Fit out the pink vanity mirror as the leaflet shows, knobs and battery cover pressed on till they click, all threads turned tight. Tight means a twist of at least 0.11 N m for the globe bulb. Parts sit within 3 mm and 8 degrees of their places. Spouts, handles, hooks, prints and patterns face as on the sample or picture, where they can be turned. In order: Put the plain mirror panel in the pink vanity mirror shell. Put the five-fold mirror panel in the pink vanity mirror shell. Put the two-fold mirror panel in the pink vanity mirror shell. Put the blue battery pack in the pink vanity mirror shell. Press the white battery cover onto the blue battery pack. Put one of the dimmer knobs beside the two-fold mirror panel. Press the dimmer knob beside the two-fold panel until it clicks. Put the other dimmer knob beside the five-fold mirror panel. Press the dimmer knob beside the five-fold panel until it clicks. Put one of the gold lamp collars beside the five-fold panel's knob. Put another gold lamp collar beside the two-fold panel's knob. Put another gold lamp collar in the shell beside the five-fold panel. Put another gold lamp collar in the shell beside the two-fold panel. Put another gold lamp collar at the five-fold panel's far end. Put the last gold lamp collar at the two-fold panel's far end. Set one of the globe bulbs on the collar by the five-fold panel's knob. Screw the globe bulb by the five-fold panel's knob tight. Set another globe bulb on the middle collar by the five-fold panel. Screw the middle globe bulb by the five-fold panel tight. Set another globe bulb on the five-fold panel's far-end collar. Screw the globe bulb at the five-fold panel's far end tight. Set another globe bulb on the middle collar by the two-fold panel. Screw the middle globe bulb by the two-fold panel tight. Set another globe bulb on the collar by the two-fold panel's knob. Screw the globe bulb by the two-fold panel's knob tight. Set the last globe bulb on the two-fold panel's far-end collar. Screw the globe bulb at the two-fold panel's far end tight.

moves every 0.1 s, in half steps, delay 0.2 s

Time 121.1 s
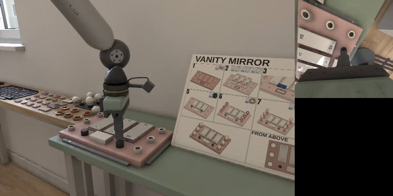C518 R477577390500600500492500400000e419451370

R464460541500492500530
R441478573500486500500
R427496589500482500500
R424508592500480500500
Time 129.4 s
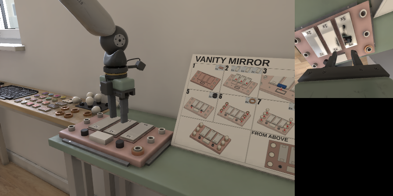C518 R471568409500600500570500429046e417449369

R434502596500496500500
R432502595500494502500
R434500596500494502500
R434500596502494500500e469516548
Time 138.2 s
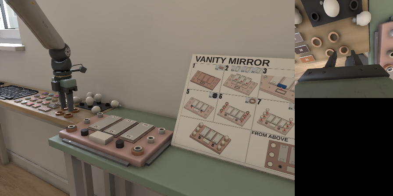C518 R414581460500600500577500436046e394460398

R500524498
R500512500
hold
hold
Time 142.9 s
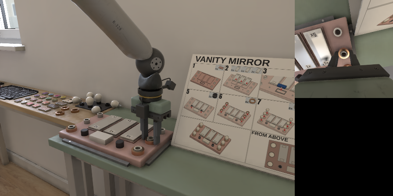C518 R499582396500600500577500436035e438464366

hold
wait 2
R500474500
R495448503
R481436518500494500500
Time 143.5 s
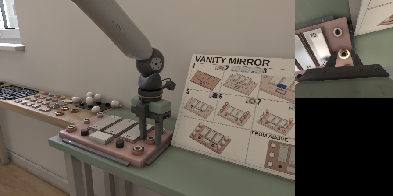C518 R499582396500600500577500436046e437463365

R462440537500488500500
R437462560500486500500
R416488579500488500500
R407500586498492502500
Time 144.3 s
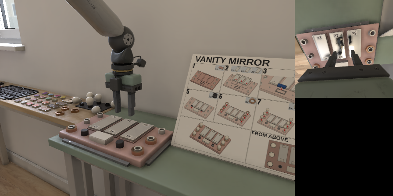C518 R473568421500600500583500445046e420453374

R409500588
R409500588502498500500
R409500586
R407500586500498500500
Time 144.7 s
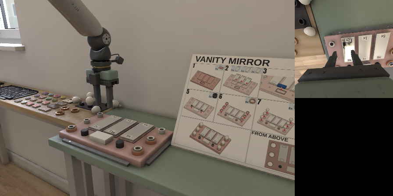C518 R450568442500600500584500446046e411454383

R407500588
R407500588
R411504584500498500500
R423522574
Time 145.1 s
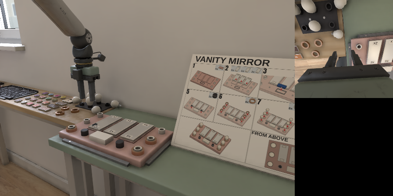C518 R433568459500600500585499447046e402458393

R440542556
R465552533
R486548514
R497530504
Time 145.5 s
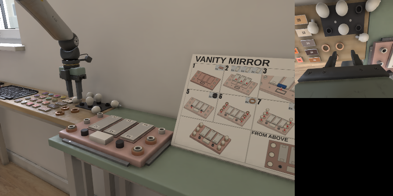C518 R417575474501600499585499448046e397466403

R500514500
R500506498
hold
hold
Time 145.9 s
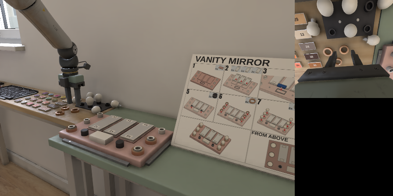C518 R416580475501600500585499447046e398468404

hold
R502518500e497510508
R502534500e500518514
R500536500e502518512
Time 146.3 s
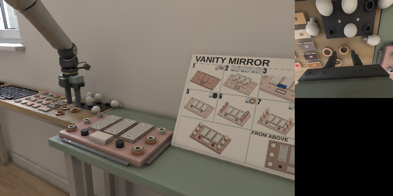C518 R416582475500600500585500447046e397469405

R500524500e503512508
R500512500e501506504
Re500502500
hold
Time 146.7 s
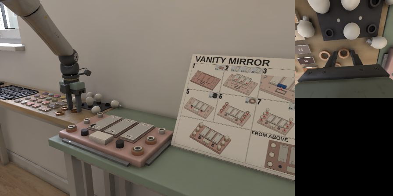C518 R416588475500600500585500447046e398472407

R500500500
R500500500500500500460
R500500500500500500460
R500500500500500500490
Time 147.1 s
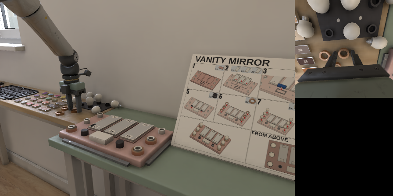C518 R416588475500600500585499447035e398472407

R500500500500500500490
R500496500500500500490
R500476498
R505456491
R521446465
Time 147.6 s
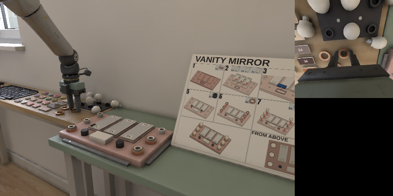C518 R416586474500600500585499447035e398471406

R539450437500500502500
R552464414
R558484403
R561492398
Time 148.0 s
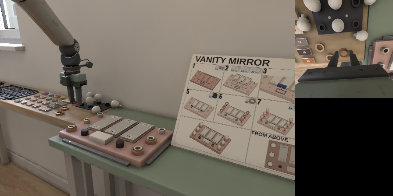C518 R424575462500600500585500447035e401460395

R561492399
R556492407
R548496418
R534506442
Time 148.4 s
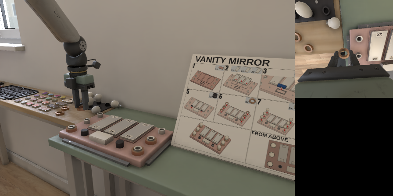C518 R437574440500600500585500447035e406452383

R519516466
R508518487
R503512496
R500506500
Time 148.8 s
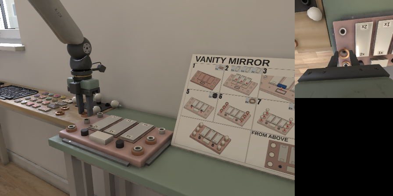C518 R442576431500600500585500447035e409451379

R500502500
hold
hold
R500512500
R500524500
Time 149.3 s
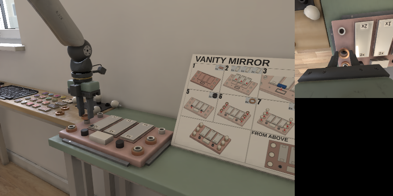C518 R442577431500600500585500447035e409452380

R500526500
R498520500
R500510500
R500504500
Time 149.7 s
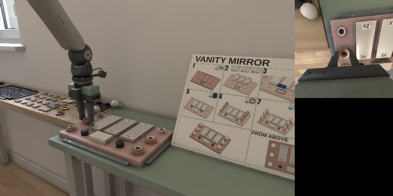C518 R442581431500600500585500447035e411454382

hold
hold
R500502500500500500511
hold
hold
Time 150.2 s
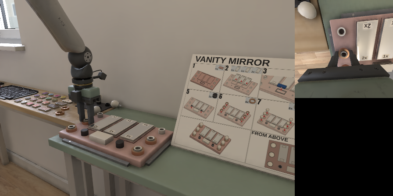C518 R442582431500600500585500447036e411454382

hold
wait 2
R500476500
R498450502
R484436516500498500500
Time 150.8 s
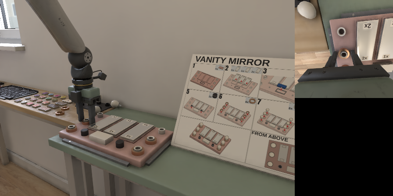C518 R442582431500600500585500447046e410453381

R463438533500494500500
R440460556500492500500
R421486572500492500500
R412500580500494500500e459514545
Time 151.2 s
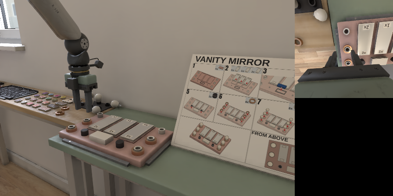C518 R436569436500600500587500450046e404449379

R410500580500496500500
R410500580
R416506577500498500500
R428526565
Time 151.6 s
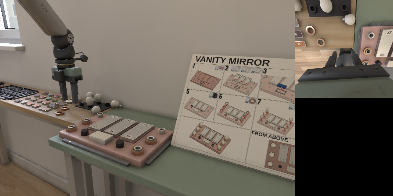C518 R417568454500600500589500454046e395452389

R447546549502498500500
R470550528
R488542510
R498528502
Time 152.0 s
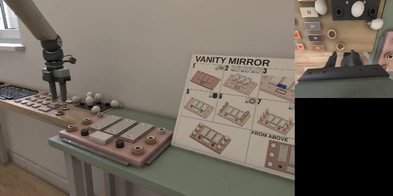C518 R403575467500600500589500455046e391460398

R500516500
R500506500
hold
R500502500
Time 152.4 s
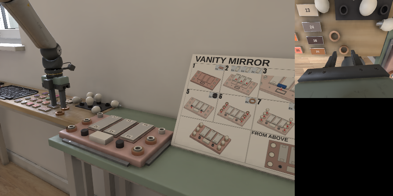C518 R402580467500600500589500455046e391462400

hold
hold
hold
R500516500
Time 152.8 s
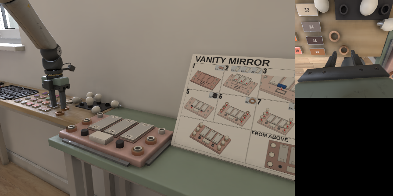C518 R402581467500600500589500455046e391462400

R502534498
R502536498
R500524500
hold
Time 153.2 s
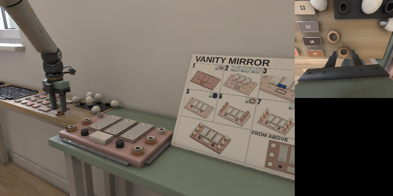C518 R403586467500600500589500455046e392465403

R500504500
hold
hold
R500500500500500500460
R500500500500500500460
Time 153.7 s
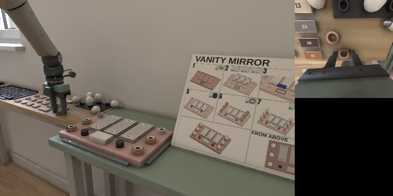C518 R403588467500600500589500455046e392465403

R500500500500500500460
hold
R500496500
R502474498
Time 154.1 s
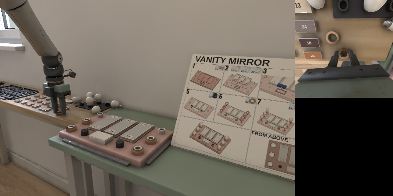C518 R403588467500600500589500455035e392465403

R511452493
R539448479
R570454463
R592472452
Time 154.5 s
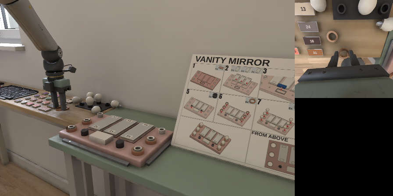C518 R406580465500600500589500455035e393461399

R603488446
R609496443
R609496443
R609498443
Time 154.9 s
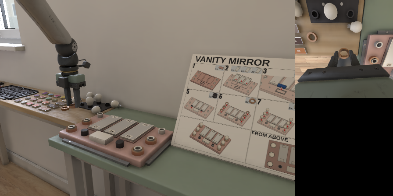C518 R428576454500600500589500455035e404457390

R609498443
R609496443
R607496442
R607496442
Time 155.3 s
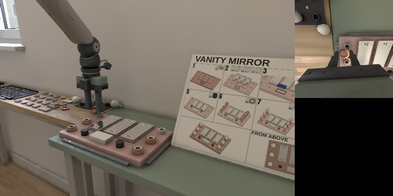C518 R452575441500600501589500455035e415457383

R607496442
R609498443
R609498443
R609496443
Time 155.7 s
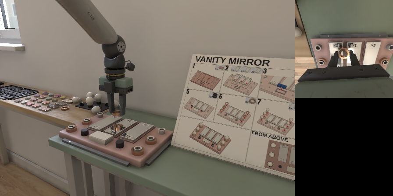C518 R476574428500600500589500455035e426460376

R605496444
R598498449
R585500455
R561508466
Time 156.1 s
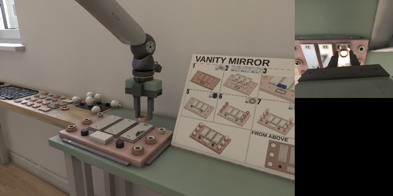C518 R499573416500600500589501455035e438466370

R537518481
R515518492
R505512497
R500504500
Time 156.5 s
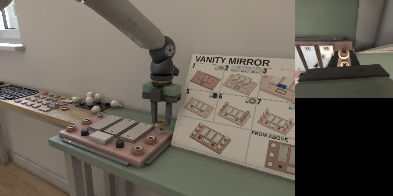C518 R509576411500600500589500455035e443471368

hold
R500502500
hold
hold
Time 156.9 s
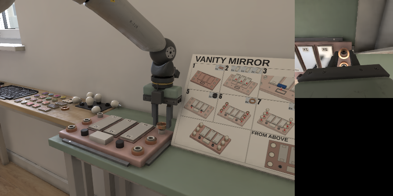C518 R509577410500600500589500455035e443471369

hold
R500510500
R498522500
R498526500
R500520500
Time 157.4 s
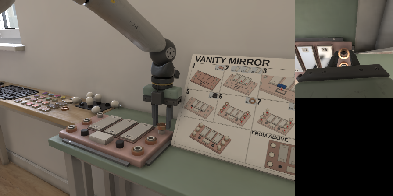C518 R509579410500600500589500455035e444472369

R502510500
hold
R500500500
hold
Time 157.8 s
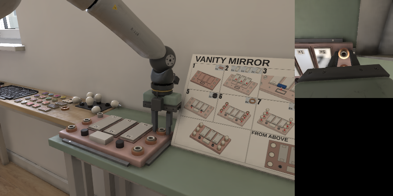C518 R509582410500600500589500455035e445474369

R500500502500500500510
hold
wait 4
R500474498
R496448501
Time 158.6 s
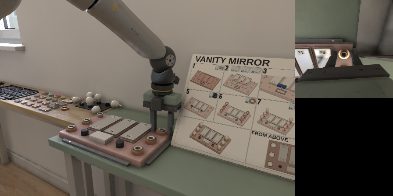C518 R509582411500600500589500455045e445474369

R478434515500498500500
R453442532e458458512
R426462550
R404488563500498500500
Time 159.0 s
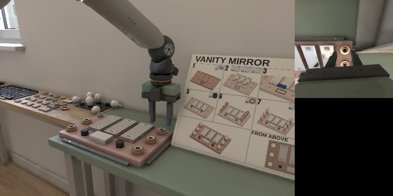C518 R505571413500600501590500455045e438466369

R397500570
R395500572
R395500570
R395500570
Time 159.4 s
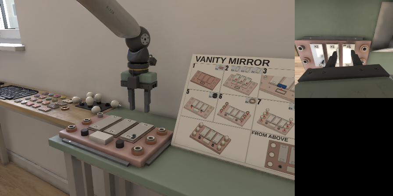C518 R485568427500600500590500456045e427460376

R395500570
R395500572
R395500570
R395500570
